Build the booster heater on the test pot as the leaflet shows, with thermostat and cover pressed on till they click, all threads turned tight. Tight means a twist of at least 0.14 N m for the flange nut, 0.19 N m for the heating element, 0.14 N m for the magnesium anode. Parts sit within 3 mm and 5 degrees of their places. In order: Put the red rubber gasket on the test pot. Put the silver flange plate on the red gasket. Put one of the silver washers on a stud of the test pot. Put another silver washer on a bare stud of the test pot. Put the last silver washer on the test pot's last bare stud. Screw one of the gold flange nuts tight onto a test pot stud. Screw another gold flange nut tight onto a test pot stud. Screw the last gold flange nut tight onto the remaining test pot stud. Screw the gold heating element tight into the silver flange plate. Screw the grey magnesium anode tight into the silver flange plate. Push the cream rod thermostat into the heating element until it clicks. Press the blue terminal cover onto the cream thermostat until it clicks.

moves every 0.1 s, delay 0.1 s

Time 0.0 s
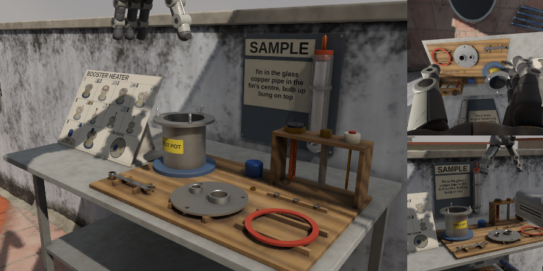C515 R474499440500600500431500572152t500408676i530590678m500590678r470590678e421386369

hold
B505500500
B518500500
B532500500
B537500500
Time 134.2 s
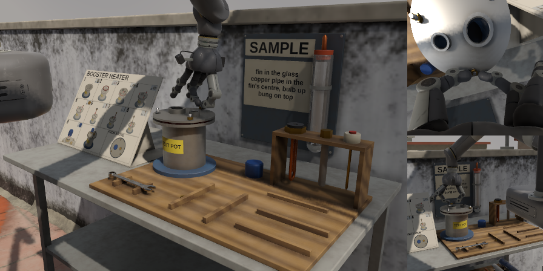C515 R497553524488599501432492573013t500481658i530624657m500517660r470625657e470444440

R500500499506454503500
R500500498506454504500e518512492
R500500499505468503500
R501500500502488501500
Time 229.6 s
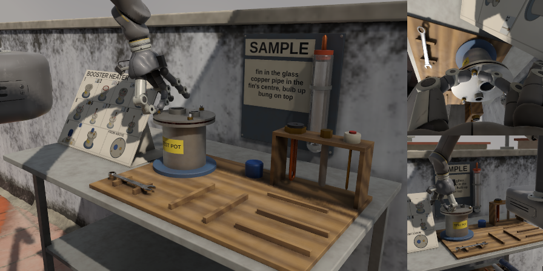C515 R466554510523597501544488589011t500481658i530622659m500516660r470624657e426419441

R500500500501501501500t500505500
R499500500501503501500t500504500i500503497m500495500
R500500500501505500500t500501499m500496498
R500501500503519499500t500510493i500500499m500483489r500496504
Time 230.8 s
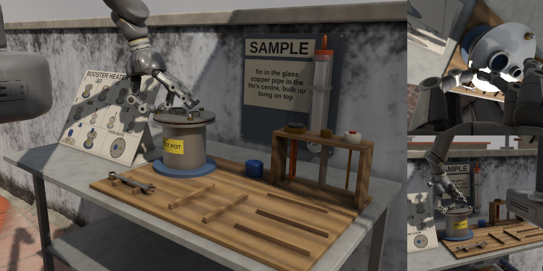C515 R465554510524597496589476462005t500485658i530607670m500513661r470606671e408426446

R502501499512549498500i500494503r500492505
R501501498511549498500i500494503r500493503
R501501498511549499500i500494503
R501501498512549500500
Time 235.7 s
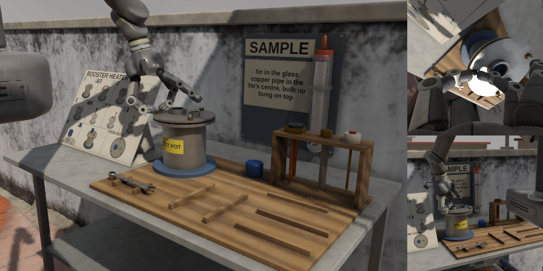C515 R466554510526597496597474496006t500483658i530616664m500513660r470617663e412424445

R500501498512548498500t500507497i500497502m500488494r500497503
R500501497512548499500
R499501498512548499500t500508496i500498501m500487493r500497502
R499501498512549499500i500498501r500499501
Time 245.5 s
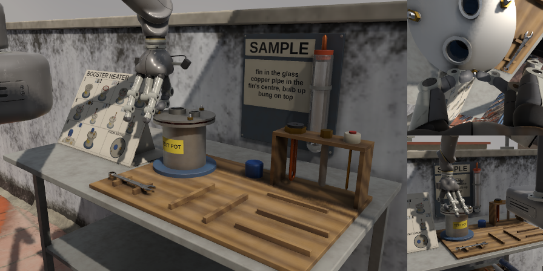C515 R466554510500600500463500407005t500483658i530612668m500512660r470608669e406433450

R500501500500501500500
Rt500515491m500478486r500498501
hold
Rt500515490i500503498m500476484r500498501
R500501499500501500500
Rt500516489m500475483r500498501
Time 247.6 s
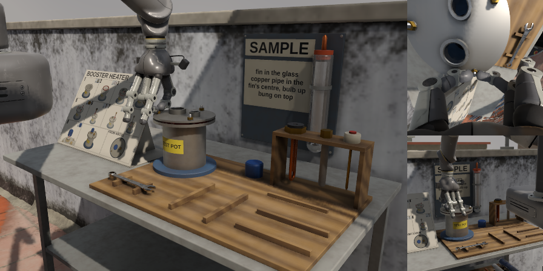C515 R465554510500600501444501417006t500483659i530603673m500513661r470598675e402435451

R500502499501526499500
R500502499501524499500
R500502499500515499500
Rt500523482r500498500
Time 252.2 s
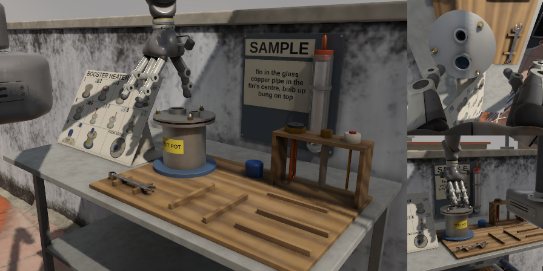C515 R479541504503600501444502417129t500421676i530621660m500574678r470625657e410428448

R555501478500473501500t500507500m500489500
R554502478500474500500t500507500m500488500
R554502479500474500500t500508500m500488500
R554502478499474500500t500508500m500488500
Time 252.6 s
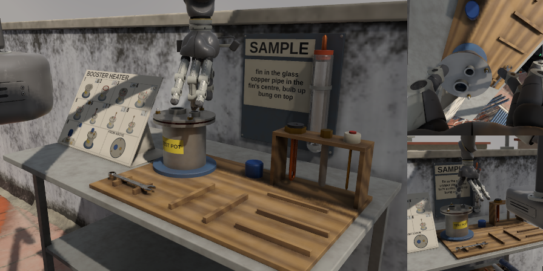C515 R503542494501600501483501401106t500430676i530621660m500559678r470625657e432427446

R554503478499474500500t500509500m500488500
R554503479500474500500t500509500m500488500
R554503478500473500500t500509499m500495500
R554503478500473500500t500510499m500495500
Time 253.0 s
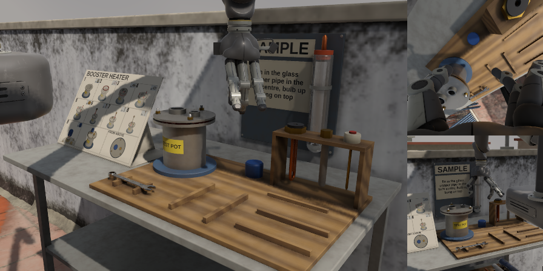C515 R527543485500600500524500403082t500439676i530621660m500545678r470625657e452430442

R553504479500472500500t500510500m500496500
R552504479501471500500t500510500
R544505482501472500500m500499500
R530504488500477500500t500507500i500502498m500487498r500498502
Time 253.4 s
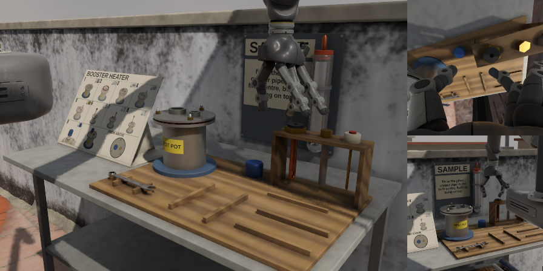C515 R551545475500600500563500422068t500450676i530621660m500541678r470625657e471437435

R515503494500484499500t500501500i500503497m500499500r500499500
R504502499t500502500m500499500r500500499
R500500500500499500500t500504500i500505496m500506501r500501499
R500500500500500500500
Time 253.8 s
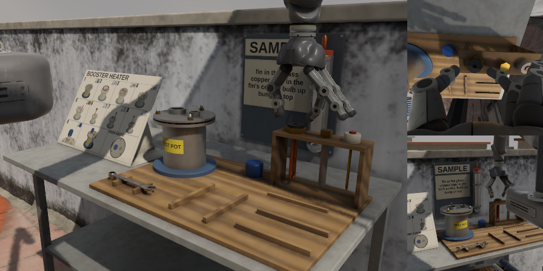C515 R557546473500600500577500436060t500454676i530620661m500537678r470624657e475439433

hold
hold
hold
R500507501
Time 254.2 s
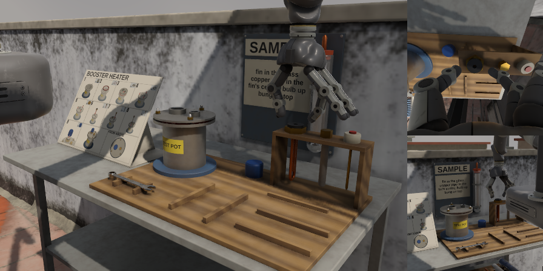C515 R557546473500600500577500436060t500457676i530625657m500540678r470625657e475439433

R500515501
R500518500
R500515500
R499508500
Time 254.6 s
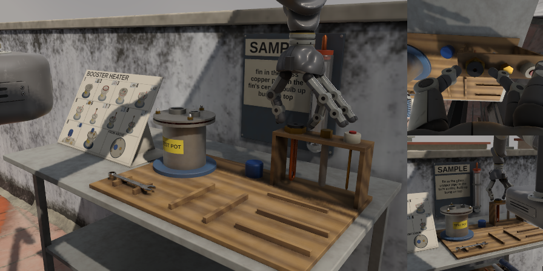C515 R557552473500600500577500436060t500457676i530625657m500541678r470625657e476442434

R500502500
hold
hold
Rt500509500m500491500
Rt500512500m500487500
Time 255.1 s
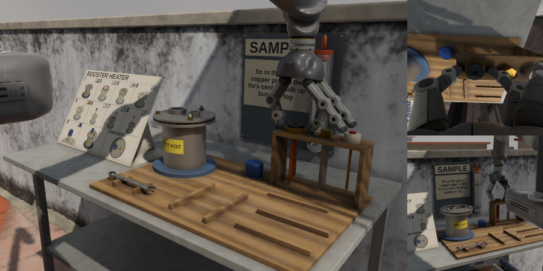C515 R557554473500600500577500436057t500458676i530625657m500539678r470625657e476442434

Rt500512500m500487500
Rt500503499i500499501m500496499
Rt500507498i500496503m500488496r500496504
Rt500515495i500493506m500476491r500493506
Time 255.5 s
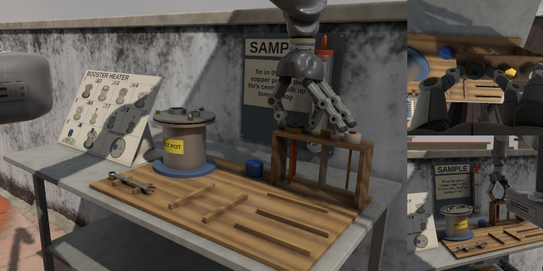C515 R557554473500600500577500436042t500466676i530624658m500531678r470624657e476442434

Rt500519494i500493506m500471489r500493506
Ri500492506r500492506
Rt500520494i500492506m500471490r500492506
Ri500492506r500492506
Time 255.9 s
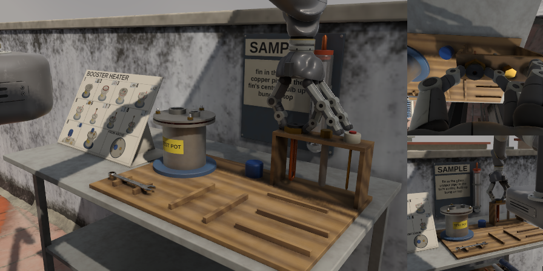C515 R557554473500600500577500436039t500467675i530614666m500530678r470614665e476443434

Ri500492505r500492505
Ri500492505r500492505
Ri500493504r500493504
Ri500493504r500493504
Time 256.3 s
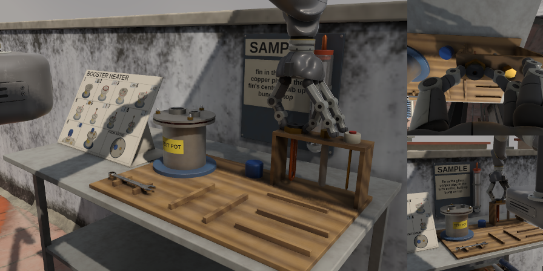C515 R557554473500600500577500436039t500467676i530605672m500530678r470605672e476443434

hold
R500498500i500496502r500495502
hold
Ri500498501r500497501
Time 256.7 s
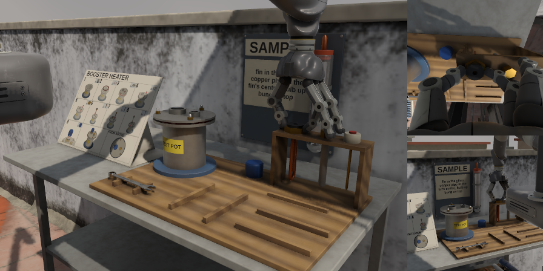C515 R557554473500600500577500436039t500467676i530599675m500530678r470598675e476442434

Ri500497501r500496501
hold
R499496500
R499483500i500498501
R500468500
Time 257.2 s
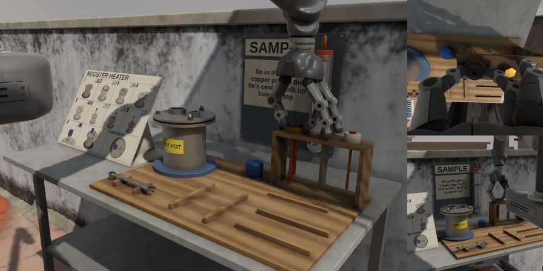C515 R557551473500600500577500436039t500467676i530596676m500530678r470594676e476441434

R500454499
R500447499
R500444499
R498447500500498501500
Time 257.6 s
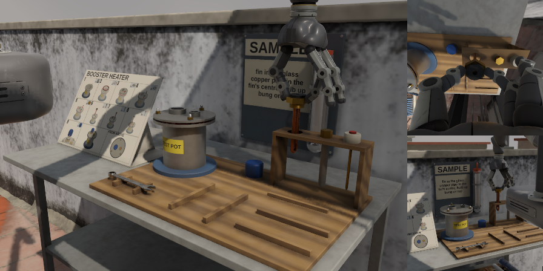C515 R557529473500600500577500436039t500467676i530594677m500530678r470594676e472431430

R488457506500485501500
R475468513500470500500
R460477521500462500500
R450482526500460500500
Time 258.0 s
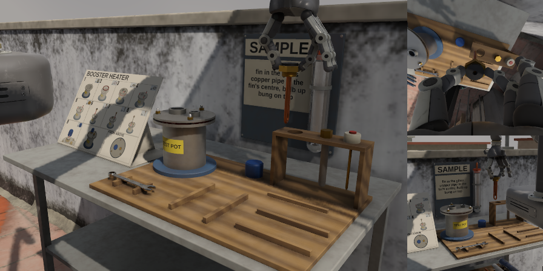C515 R546514478500600501595500470039t500467675i530594677m500530678r470594676e465421427

R447486527499462500500
R447488527499463500500
R447490528500464501500
R446491528500464501500
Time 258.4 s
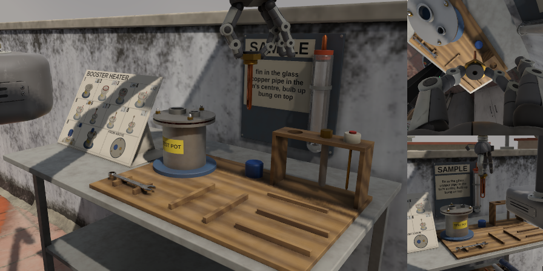C515 R523509491500600501596499528039t500467676i530594677m500530678r470594676e454412425

R447492527500464500500
R447492527500464500500e480492501
R446494528500463500500
R446496528500462500500
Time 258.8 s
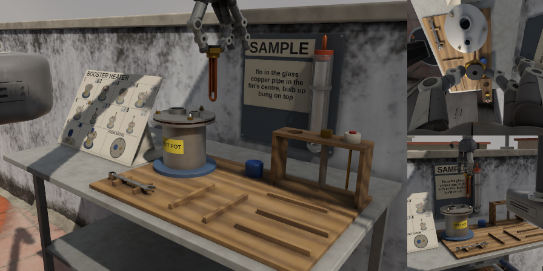C515 R499506503501600501565499576039t500467675i530594677m500530678r470594676e445408425

R450500525500461500500
R457503522500462501500
R473507514500472501500
R488510506500483500500
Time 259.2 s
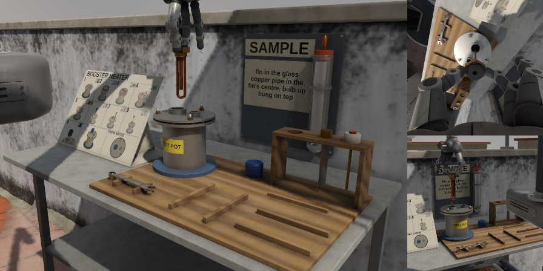C515 R480507513500600501517499599039t500467675i530594677m500530678r470594676e441408426

R497507501500493500500
hold
hold
R500499500500500500500
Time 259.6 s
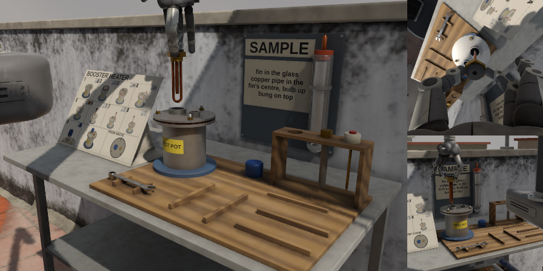C515 R480509513500600501511499599039t500467675i530594677m500530678r470594676e442409427

hold
R500503499501500500500
R500507499
R500511499501499501500
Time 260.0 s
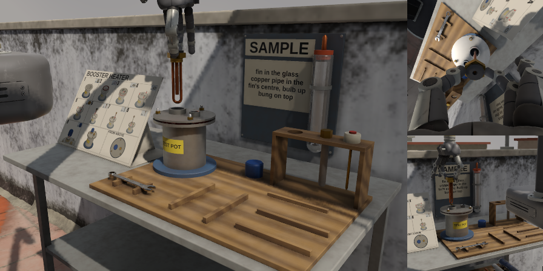C515 R480511513500600501510499599039t500467675i530594677m500530678r470594676e442409427

R500515500
R500522500
R499529500
R500534499
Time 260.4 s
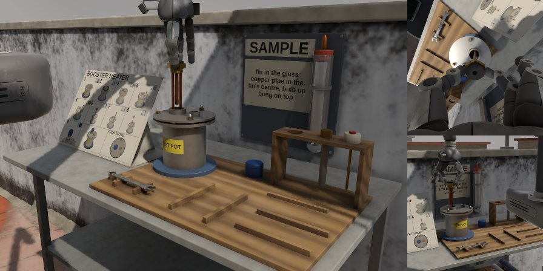C515 R479521513499600502509498600039t500467675i530594677m500530678r470594676e443412430

R501534499
R500534499
R500533499
R500527500
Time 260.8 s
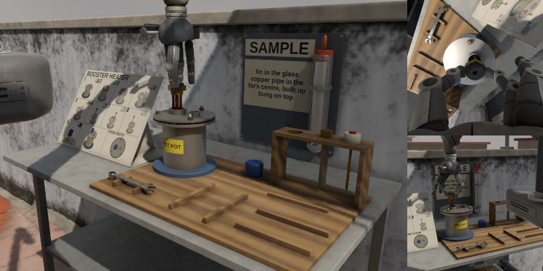C515 R479537513499600501509499600039t500467675i530594677m500530678r470594676e446417434

R500520500
R500514500
R500510499
R500504500
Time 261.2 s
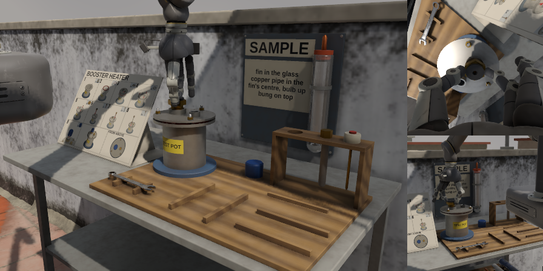C515 R480545513499600502509498600039t500467676i530594677m500530678r470594676e447420437

R499500500
hold
hold
R500499500498523499500
R501499501496547498500
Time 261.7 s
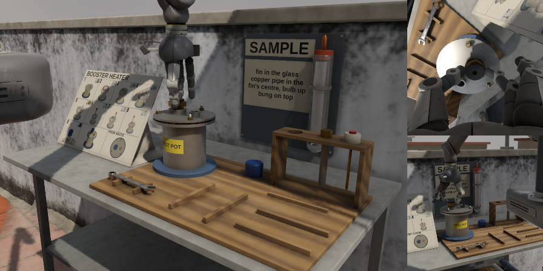C515 R480545513500600501514499599039t500467675i530594677m500530678r470594676e445421438

R501499501497554498500
R501499500500554498500
R501499499501554498500e479503508
R501499499501555499500
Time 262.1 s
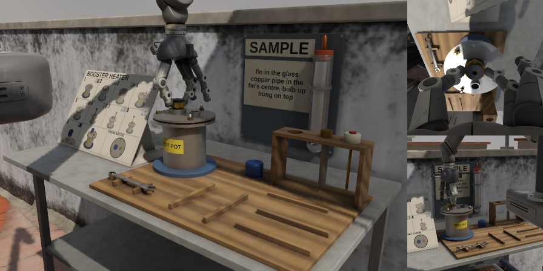C515 R480545513501600498582500557039t500467676i530594677m500530678r470594676e436423442

R500499499501555499500
R500499499500554498500
R500499499500553498500
R500499499501554498500
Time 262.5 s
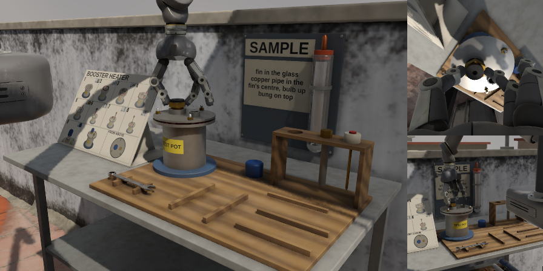C515 R480545513501600497597498476039t500467676i530594677m500530678r470594676e429426446

R500499498501554498500
R500499499500554498500
R500499499500554498500
R500499499501554498500
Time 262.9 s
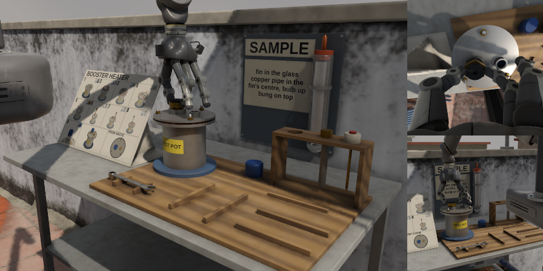C515 R480545513501600497547497412039t500467676i530594677m500530678r470594676e421430449

R499499499501553498500
R499499499500553498500
R499499499500554499500e480519510
R499499499501554499500
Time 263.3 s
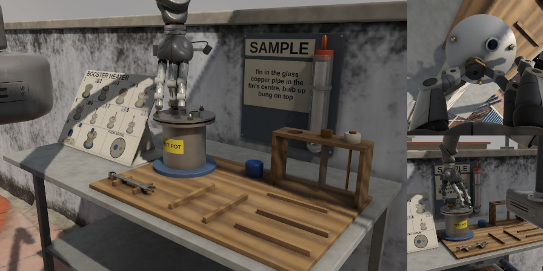C515 R480545513502600497467498406039t500467676i530594677m500530678r470594676e412437453

R499499499501554498500
R499499500501550499500
R499499500500531499500
hold
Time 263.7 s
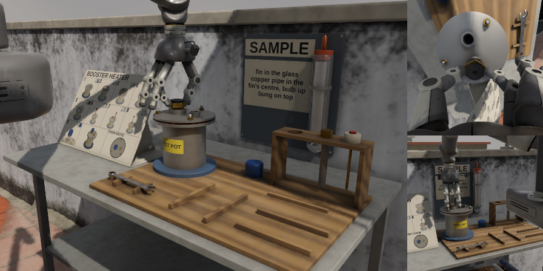C515 R480545513501600498411500455039t500467676i530594677m500530678r470594676e406444456

R500499500500501500500
hold
Rt500515496m500477493
R499500500t500505499m500492498
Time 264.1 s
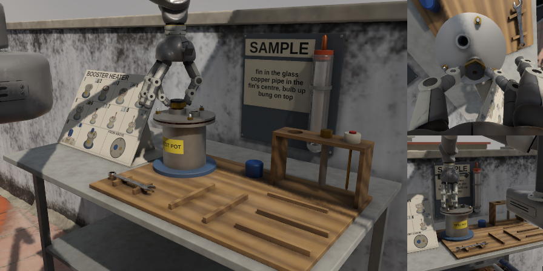C515 R480545513501600497409500458039t500467676i530594677m500530678r470594676e406444456

R499500500500499500500t500499500m500501500e496505501
R500500500500496500500t500498500m500502500e495507502
R500500500500490500500t500497500m500503500e497503501
R500500499500473501500t500496500m500504500
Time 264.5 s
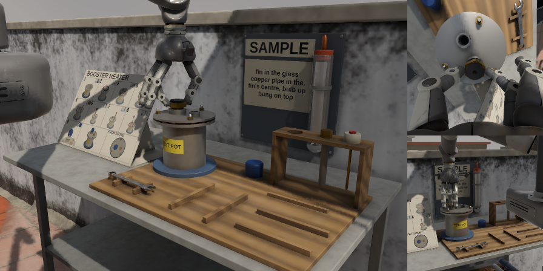C515 R479545513502600498412500452045t500464676i530594677m500532678r470594676e405445456

R501500498499455501500t500491500i500515492m500509500r500513493
R501500499499449501500t500491500i500522487m500507500r500522488e518478492
R500500500499449501500i500522486
R500499500499448501500t500499500i500515489r500513492
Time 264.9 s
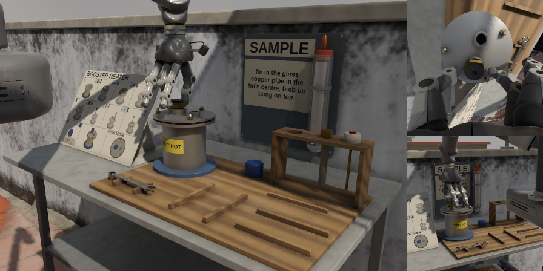C515 R480545513502600497467498406061t500455676i530614665m500540678r470613666e411437453

R501499499499447502500t500502500i500509492r500511492
R501499500499447502500i500506495r500508493
R501500500500448502500
R500500500500448502500r500502498
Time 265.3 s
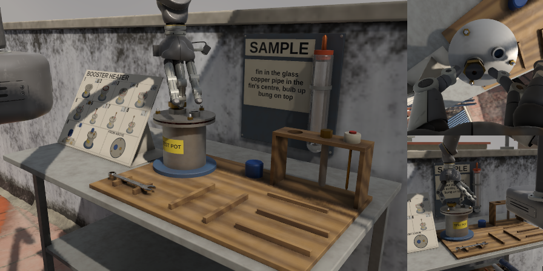C515 R480545513501600497547497412060t500457676i530624657m500540678r470621660e420430450

R500499500499447501500r500505496
R500499500499447501500r500505496
R500500500499447502500
R501500500500447502500
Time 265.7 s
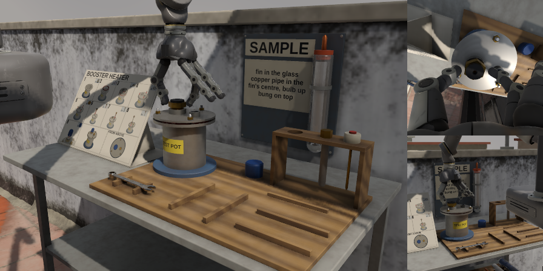C515 R480545513502600497597498475060t500457676i530624657m500540678r470624658e428426446

R500499501500448502500
R500500500499448501500
R500500500499447501500
R499500500499447502500
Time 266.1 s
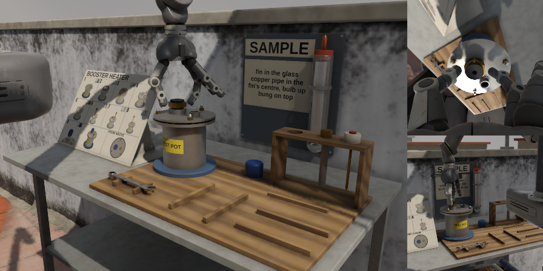C515 R480545513502600498584500554060t500457676i530624657m500540678r470623658e436423443

R500500500499447502500
R500500500500448502500
R500499500500450501500e513498494
R500499500500468501500
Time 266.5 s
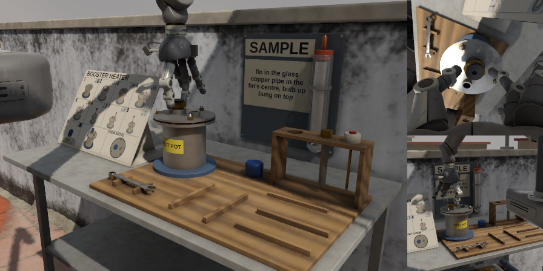C515 R480545513502600498519502598060t500457676i530624657m500540678r470623658e444422439

R499500500500489500500
hold
hold
hold
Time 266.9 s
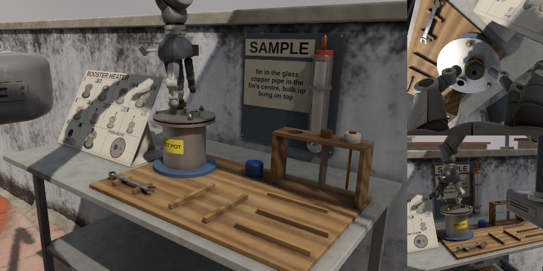C515 R480545513502600498510502600060t500457676i530624657m500540678r470623658e444422439

hold
hold
R500501499
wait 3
R500499500499500501500t500508500m500492500
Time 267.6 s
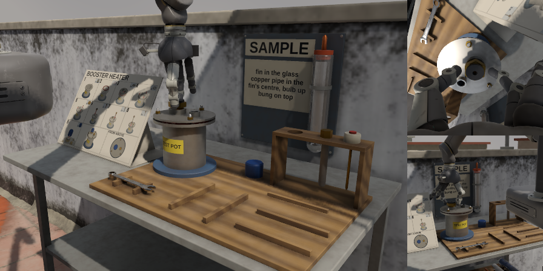C515 R480545513502600498510502600060t500457676i530624657m500540678r470623658e444422439

R500498501499501501500t500512500m500488500
R501499501t500512500m500487500
R500500500500501500500t500503499m500496499
R500500500500503500500t500508497i500497502m500488496r500499501
